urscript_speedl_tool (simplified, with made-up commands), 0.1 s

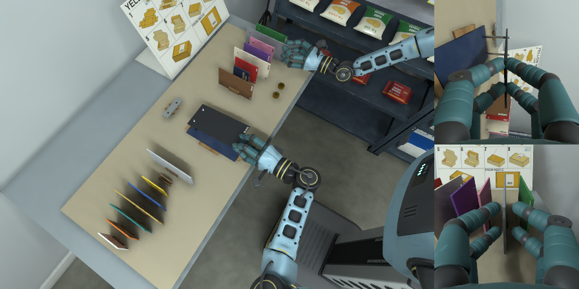R 255 752 723, -83 9 55, 55 -1 83, 13, tips 19 -14 131, 19 15 131, -19 15 131, -19 -15 131. L 63 724 329, -78 14 60, -11 -99 8, 0, tips 19 5 130, 19 -8 130, -19 -8 130, -19 5 130. Base. Camera 1674, -1 91 41, 100 1 0

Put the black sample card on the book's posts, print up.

right: speedl(in_tool([0.000, 0.000, 0.000, 0.00, 0.00, 0.00]), a=5)
right: rq_move(225)
right: set_thumb([0.000, 0.000, 0.000])
right: set_index([0.000, 0.000, 0.000])
right: set_middle([0.000, 0.000, 0.000])
right: set_ring([0.000, 0.000, 0.000])
left: speedl(in_tool([0.007, -0.076, 0.019, 0.13, 0.02, 0.01]), a=5)
left: rq_move(255)
left: set_thumb([0.000, 0.000, 0.000])
left: set_index([0.000, 0.000, 0.000])
left: set_middle([0.000, 0.000, 0.000])
left: set_ring([0.000, 0.000, 0.000])
set_base([0.000, 0.000, 0.00])
